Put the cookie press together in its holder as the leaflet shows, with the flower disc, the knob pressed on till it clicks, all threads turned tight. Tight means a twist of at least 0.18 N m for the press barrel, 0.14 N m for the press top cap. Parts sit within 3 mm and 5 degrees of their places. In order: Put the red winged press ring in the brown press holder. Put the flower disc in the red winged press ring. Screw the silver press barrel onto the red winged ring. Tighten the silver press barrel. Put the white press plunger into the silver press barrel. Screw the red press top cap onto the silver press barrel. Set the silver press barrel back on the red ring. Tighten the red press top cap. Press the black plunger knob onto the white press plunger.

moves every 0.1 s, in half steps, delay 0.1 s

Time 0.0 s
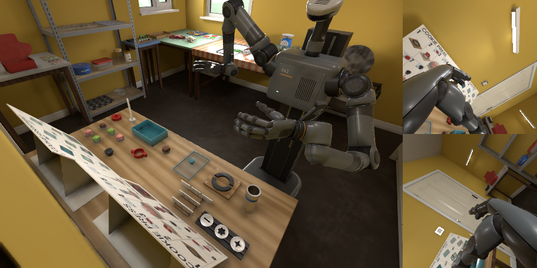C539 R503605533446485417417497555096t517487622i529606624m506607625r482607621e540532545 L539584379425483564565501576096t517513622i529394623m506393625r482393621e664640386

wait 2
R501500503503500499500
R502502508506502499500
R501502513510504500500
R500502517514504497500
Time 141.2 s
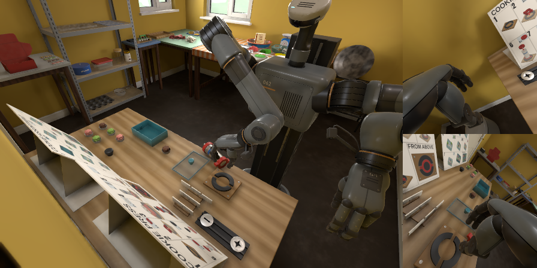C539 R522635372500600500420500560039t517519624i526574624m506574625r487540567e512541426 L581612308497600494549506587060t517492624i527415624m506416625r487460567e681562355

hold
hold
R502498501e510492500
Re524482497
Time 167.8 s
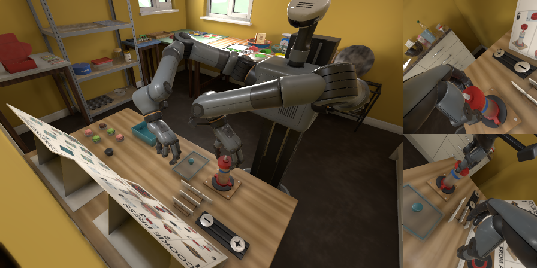C539 R467632378484597481577500436060t517509624i527585625m506585624r487540567e479562480 L524634373500600500426500568050t517486624i527420625m506420625r487458557e579553359

L500502500500524500500
L500502500500552500500
L500502500502576501500
L499502502502592501500
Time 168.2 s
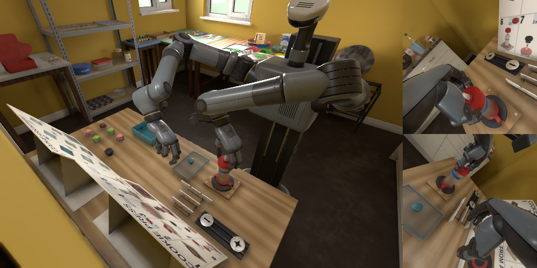C539 R467632378484597481577500436060t517509624i527585625m506585624r487540567e479562480 L524634373500600500446500584050t517486624i527420625m506420625r487458557e581551358

L499502502499600502500
L500502500499602502500e557468474
L503502499502600501500
L503502499502598501500
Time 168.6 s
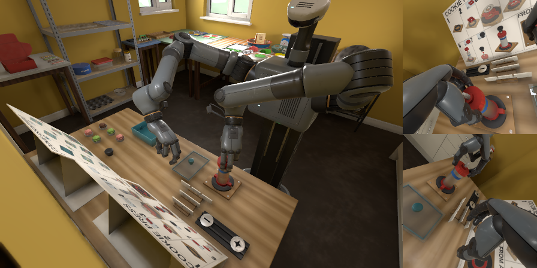C539 R467632378484597481577500436060t517509624i527585625m506585624r487540567e479562480 L524634373500600500517500599050t517487624i527420625m506420625r487458557e590545354

L503502499500600500500e580496458
L503502499500600500500
L503502499500600500500
L501502498502598501500e579526460
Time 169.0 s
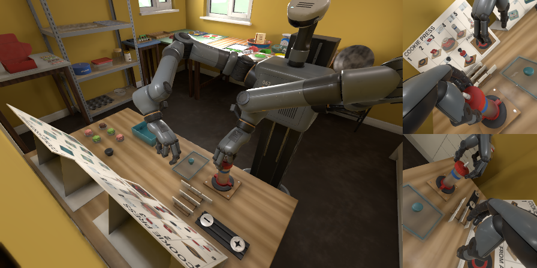C539 R467632378484597481577500436060t517509624i527585625m506585624r487540567e479562480 L524635373500600499580500560050t517486624i527420625m506420625r487458557e607544345

L501502498503588499500
L501502498503576499500
L499502497502548501500
L499502497502518501500
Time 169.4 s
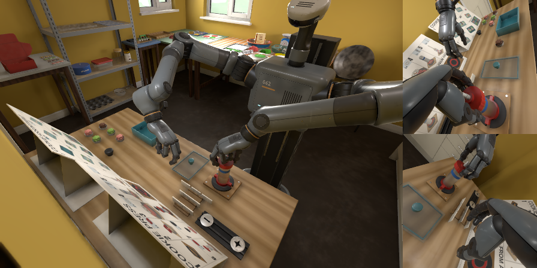C539 R467632378484597481577500436060t517509624i527585625m506585624r487540567e479562480 L525635373500600499600500503050t517486624i527420625m506420625r487458557e621550338

hold
hold
hold
hold
L500500500500502500500t500488499i500507499m500506499
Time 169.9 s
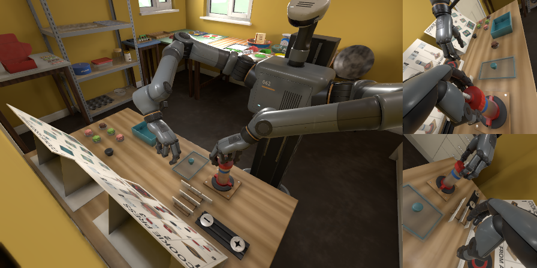C539 R467632378484597481577500436060t517509624i527585625m506585624r487540567e479562480 L524635373500600500600500500050t517487624i527420625m506420625r487458557e622552337

Lt500498500i500501500m500501500
Lt500501500i500499500m500499500
L500500500500496500500t500501500i500498500m500498500
L502500501501472498500t500501500i500498500m500498500
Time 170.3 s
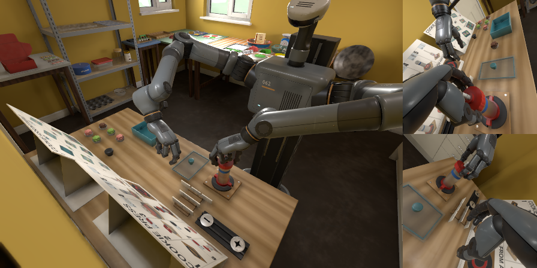C539 R467632378484597481577500436060t517509624i527585625m506585624r487540567e479562480 L524635373500600500600500499053t517488624i527419625m506419625r487458557e622552337

L502500501501446498500t500502500i500498500m500498500
L499500502500422500500t500506500i501494500m500494500r500501503e454476521
L497498501498404499500t500505500r500501505
L496498499498396499500i500497500r500502506
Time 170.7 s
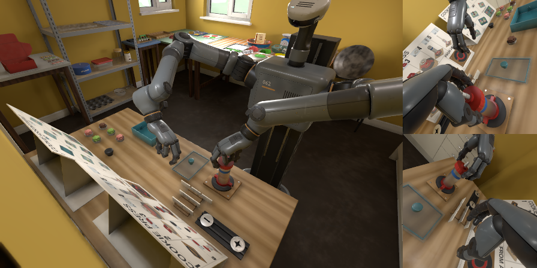C539 R467632378484597481577500436060t517509624i527585625m506585624r487540567e479562480 L525635373501600501594499534059t517491624i527416625m506416625r487458558e617548340

L496498499497392501500m500499500r500501505
L499498502498392499500r500501504
L499498502498390499500r500500503
L499500502498392499500e419508551
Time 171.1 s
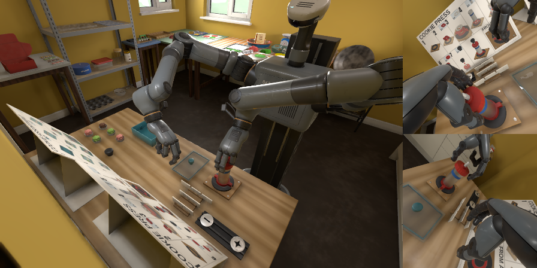C539 R467632378484597481577500436060t517509624i527585625m506585624r487540567e479562480 L524635373500600501543499591066t517494624i527412625m506412625r487460565e599546347

L500500500499392497500
L500500500499392497500e441526537
L500500500499392497500
L500500500500392500500
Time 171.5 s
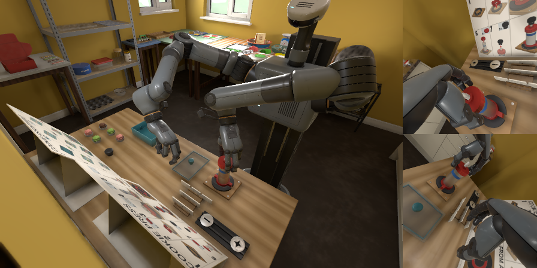C539 R467632378484597481577500436060t517509624i527585625m506585624r487540567e479562480 L524635373500600500464500593066t517494624i527412625m506412625r487460566e584549356

L501500498500392500500e472538505
L501500498501392498500
L501500498501394498500e494534488
L503502499500394500500
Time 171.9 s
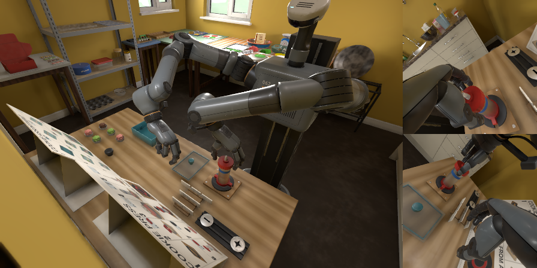C539 R467632378484597481577500436060t517509624i527585625m506585624r487540567e479562480 L524634373500600500408500538066t517494624i527412625m506412625r487460566e578558358

L501500498500394500500
L501500498500402500500
L502500497500414500500
L503500499502446501500
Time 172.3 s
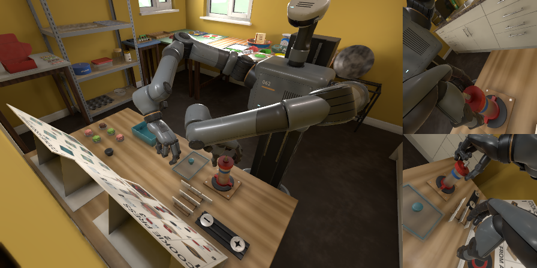C539 R467632378484597481577500436060t517509624i527585625m506585624r487540567e479562480 L524635373500600499407500463066t517494624i527412625m506412625r487460566e580564352

L502500501502480501500
hold
hold
Lt500499500i500501500m500502500
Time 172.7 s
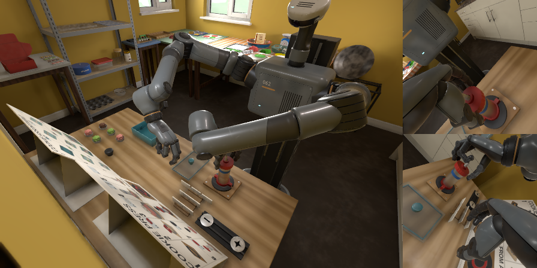C539 R467632378484597481577500436060t517509624i527585625m506585624r487540567e479562480 L525635373500600500419500441066t517494624i527412625m506412625r487460566e584565348

Lt500493500i499507500m500508500
Lt500489500i499511500m500512500
Lt500489500i499511500m500511500
Lt500501500i500500499m500501500
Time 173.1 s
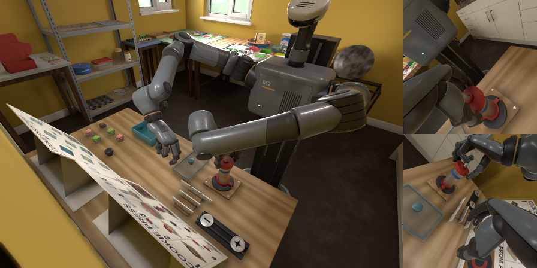C539 R467632378484597481577500436060t517509624i527585625m506585624r487540567e479562480 L525635373500600500419500442054t517489624i527419625m506419625r487460566e584565348

Lt500494500i500501500m500502499
Lt501485498i500505499m500506498r500500497
Lt501479497i499509499m500509497
L500500500500502500500m500510498r500500497
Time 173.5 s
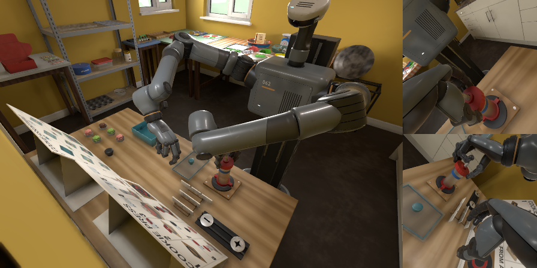C539 R467632378484597481577500436060t517509624i527585625m506585624r487540567e479562480 L525635373500600500419500442052t517488624i527420625m506420625r487460565e584565348

L500498500500524500500t501480497i499511499m500512498r500500497
L500498500500550500500t501480497r500500497
L499500502500578500500m500512497r500500497e471482536
L499500502499598502500
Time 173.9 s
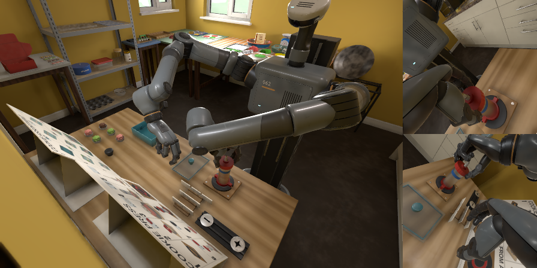C539 R467632378484597481577500436060t517509624i527585625m506585624r487540567e479562480 L525635372500600501407500464051t517487624i527420625m506420625r487460561e581565350

L499500502499606502500r500499497
L499500502499608502500
L499500502499608502500
L499500502499608502500r500499499e513452514
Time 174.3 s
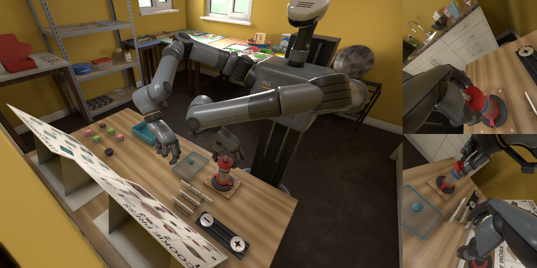C539 R467632378484597481577500436060t517509624i527585625m506585624r487540567e479562480 L524635372500600500409500541051t517488624i527421625m506421625r487459558e578559357

L499500502499608502500
L499500502499608502500
L499500502500608500500
L502500501500608500500
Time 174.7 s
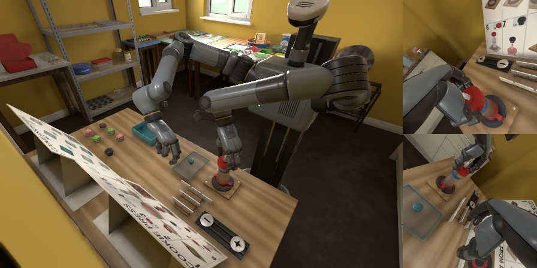C539 R467632378484597481577500436060t517509624i527585625m506585624r487540567e479562480 L524635373500600500466500594051t517488624i526421625m506421624r487458557e583549358

L502502501500606500500e565470470
L502502501502606501500
L502500501502606501500
L503500499502606501500e588500454
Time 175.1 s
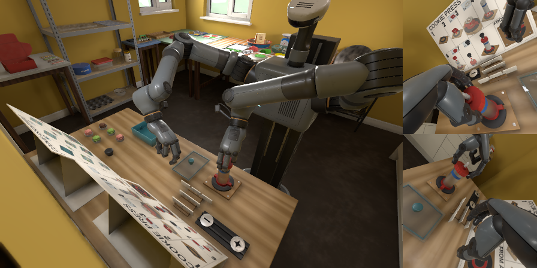C539 R467632378484597481577500436060t517509624i527585625m506585624r487540567e479562480 L524635373500600500545500590051t517488624i526421625m506421624r487458557e596543351

L503502499500606500500
L503502499500604500500
L503502499502592501500
L503502499503580499500
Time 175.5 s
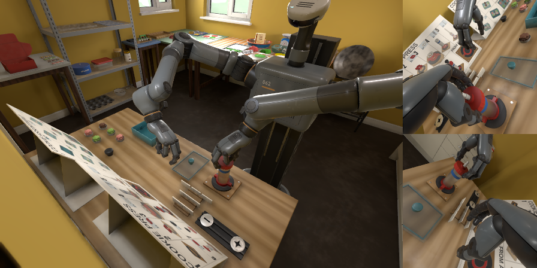C539 R467632378484597481577500436060t517509624i527585625m506585624r487540567e479562480 L524635373500600499595500532051t517488624i526421625m506421624r487458557e614545342

L501502496503556499500
L498500496502526501500
L499500497
hold
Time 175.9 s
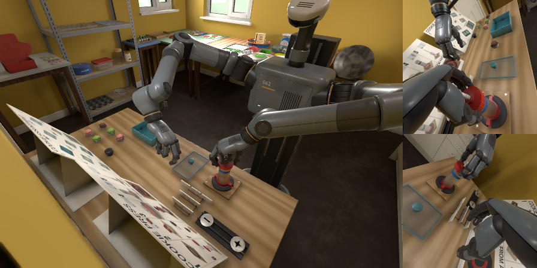C539 R467632377484597481577500436060t517509624i527585625m506585624r487540567e479562480 L524635373500600499600500499051t517488624i526421625m506421624r487458557e622552337

hold
L500500500t501489499i500505499m500506499
L500500500501502498500t501500500i500500501m500501500
Lt500501500i500499500m500499500
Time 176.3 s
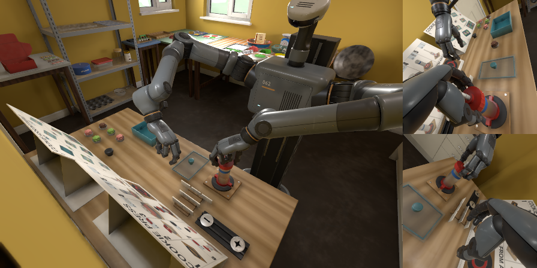C539 R467632378484597481577500436060t517509624i527585625m506585624r487540567e479562480 L524635373500600500600500499051t517488624i527421625m506421625r487458557e622552337

L502500501500496500500t500501500i500498500m500498500
L502500501500472500500t500501500i500498500m500498500e486472517
L502500501501446498500t500502500i500497500m500497500
L499498502500420500500t500505500i501494500m500493500r500501503e455478520
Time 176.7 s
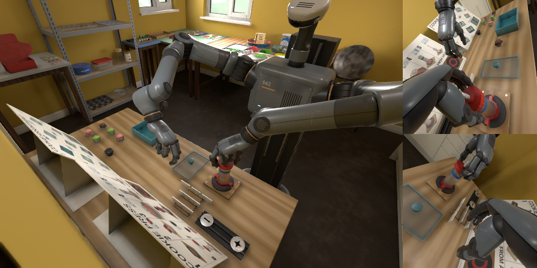C539 R467632377484597481577500436060t517509624i527585625m506585624r487540567e479562480 L525636373501600500599499512056t517490624i527418625m506418625r487458557e621550338

L499498502498404499500t500504500r500501505
L497498501498394499500m500497500r500501505
L496500499497392501500r500501506
L497500501497392501500
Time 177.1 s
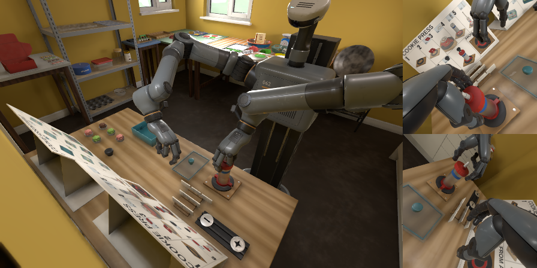C539 R467632378484597481577500436060t517509624i527585625m506585624r487540567e479562480 L525635373500600501567499574066t517494624i527413625m506412625r487459562e608546343

L499500502498392499500r500500503
L500500500499392497500e419512546
L500500500499392497500r500500501e428512548
L500500500499392497500
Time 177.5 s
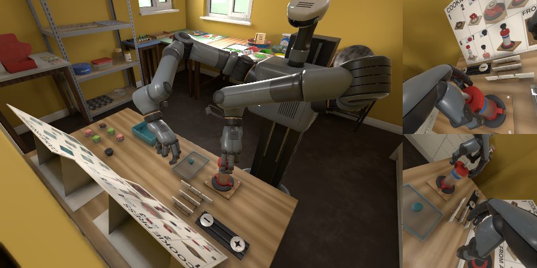C539 R467632378484597481577500436060t517509624i527585625m506585624r487540567e479562480 L524635373500600500494500600066t517495624i527412625m506412625r487459566e590547352

L499500502501392498500
L500500500500392500500
L502500497500394500500e474538506
L504500498501394498500e482532502
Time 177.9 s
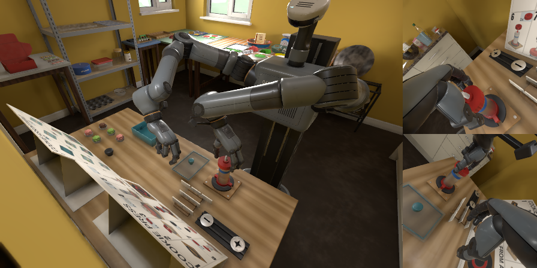C539 R467632378484597481577500436060t517509624i527585625m506585624r487540567e479562480 L524635373500600500423500564066t517495624i527412625m506412625r487460567e580554357

L503500499501392498500
L500500500500392500500
L501502498500394500500
L502500497501402498500
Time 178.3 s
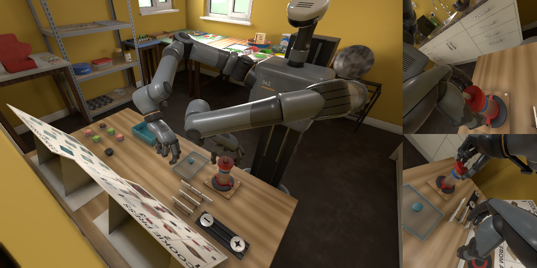C539 R467632378484597481577500436060t517509624i527585625m506585624r487540567e479562480 L524635373500600499401500489066t517495624i527412625m506412625r487460567e578562355

L502500497502414501500e532510464
L500500500502446501500
L502500501502480501500
hold
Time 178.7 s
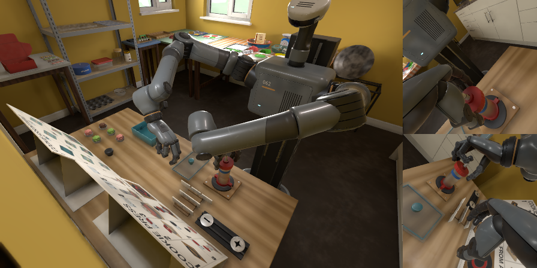C539 R467632377484597481577500436060t517509624i527585625m506585624r487540567e479562480 L525635372500600500419500442066t517495624i527412625m506412625r487460567e583565349

hold
Lt500498500i500501500m500502500
Lt500492500i499507500m500508500
Lt500488500i499511500m500512500
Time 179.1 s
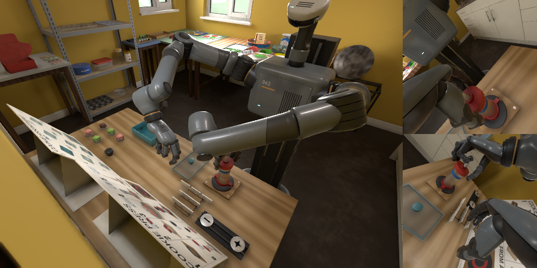C539 R467632378484597481577500436060t517509624i527585625m506585624r487540567e479562480 L525635372500600500419500442064t517494624i527413625m506413625r487460567e584565348

Lt500489500i499511500m500511500
Lt500497500i500499500m500501500
Lt501489499i500502499m500503498r500500498
Lt501481498i500505499m500506498r500500497
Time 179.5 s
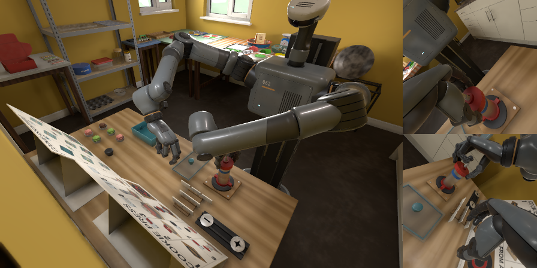C539 R467632378484597481577500436060t517509624i527585625m506585624r487540567e479562480 L525635373500600500419500442053t517489624i527419625m506420625r487460567e584565348

Lt501481497i499508499m500508498
L502498501500502500500t501480497i499511499m500512498r500500497
L502498501500524500500r500500497
L499500502500552500500r500500497
